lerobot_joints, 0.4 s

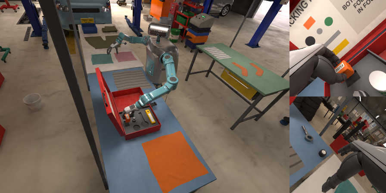R joints 48 65 -22 127 60 -76 31, 500 -290 218, 17 5 -98, 95 26 18, 96, tips 15 -12 123, 21 106 124, 4 106 125. L joints 81 74 -76 61 105 -38 -23, 590 598 135, 20 -1 -98, -98 0 -20, 28, tips 15 -21 124, 21 -65 125, 3 -65 125. Torso joints 261. Base. Camera 795 1274 1030, -33 -65 -68, -93 37 9
{"right_j1.pos": 48.1, "right_j2.pos": 65.0, "right_j3.pos": -22.0, "right_j4.pos": 127.0, "right_j5.pos": 60.4, "right_j6.pos": -76.2, "right_j7.pos": 30.8, "right_grip.pos": 100, "right_thumb_x.pos": 15.1, "right_thumb_y.pos": -12.1, "right_thumb_z.pos": 123.1, "right_index_x.pos": 21.2, "right_index_y.pos": 105.7, "right_index_z.pos": 124.2, "right_middle_x.pos": 4.0, "right_middle_y.pos": 106.4, "right_middle_z.pos": 125.3, "left_j1.pos": 81.3, "left_j2.pos": 74.0, "left_j3.pos": -75.6, "left_j4.pos": 60.9, "left_j5.pos": 104.6, "left_j6.pos": -38.4, "left_j7.pos": -22.8, "left_grip.pos": 30, "left_thumb_x.pos": 14.9, "left_thumb_y.pos": -21.4, "left_thumb_z.pos": 124.5, "left_index_x.pos": 20.9, "left_index_y.pos": -64.8, "left_index_z.pos": 125.1, "left_middle_x.pos": 3.4, "left_middle_y.pos": -65.0, "left_middle_z.pos": 124.8, "t1.pos": 261.3, "forward.pos": 0.0, "left.pos": 0.0, "turn_left.pos": 0.0}

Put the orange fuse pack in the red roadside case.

{"right_j1.pos": 48.1, "right_j2.pos": 65.0, "right_j3.pos": -22.0, "right_j4.pos": 127.0, "right_j5.pos": 60.4, "right_j6.pos": -76.2, "right_j7.pos": 30.7, "right_grip.pos": 100, "right_thumb_x.pos": 15.0, "right_thumb_y.pos": -12.0, "right_thumb_z.pos": 123.1, "right_index_x.pos": 21.2, "right_index_y.pos": 105.6, "right_index_z.pos": 124.3, "right_middle_x.pos": 4.0, "right_middle_y.pos": 106.3, "right_middle_z.pos": 125.3, "left_j1.pos": 76.5, "left_j2.pos": 71.6, "left_j3.pos": -74.6, "left_j4.pos": 56.9, "left_j5.pos": 108.4, "left_j6.pos": -34.9, "left_j7.pos": -27.9, "left_grip.pos": 14, "left_thumb_x.pos": 17.4, "left_thumb_y.pos": -50.8, "left_thumb_z.pos": 115.5, "left_index_x.pos": 20.1, "left_index_y.pos": -46.3, "left_index_z.pos": 118.4, "left_middle_x.pos": 4.2, "left_middle_y.pos": -56.2, "left_middle_z.pos": 121.7, "t1.pos": 261.3, "forward.pos": 0.0, "left.pos": 0.0, "turn_left.pos": 0.0}
